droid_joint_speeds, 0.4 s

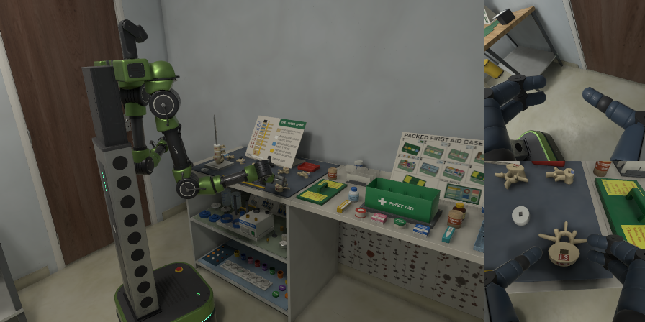R joints 27 2 101 57 -93 31, 593 -306 852, 81 12 -57, 26 -95 16, 57, tips 0 -38 136, 12 36 136, -12 37 137. L joints 46 -12 115 -46 -75 148, 155 580 862, -79 43 -43, 60 68 -43, 44, tips 0 31 129, 12 -30 131, -12 -30 131. Torso joints 583. Base. Camera -383 -1523 1507, 50 80 -32, 83 -55 -6

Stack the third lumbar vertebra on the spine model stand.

[-0.03, 0.05, -0.18, -0.01, 0.10, -0.09, 0.55, 0.000, 0.000, 0.000, 0.000, 0.000, 0.000, 0.000, 0.000, 0.000, 0.00, 0.00, 0.00, 0.00, 0.00, 0.00, 0.65, 0.000, 0.000, 0.000, 0.000, 0.000, 0.000, 0.000, 0.000, 0.000, 0.000, 0.000, 0.000, 0.000]
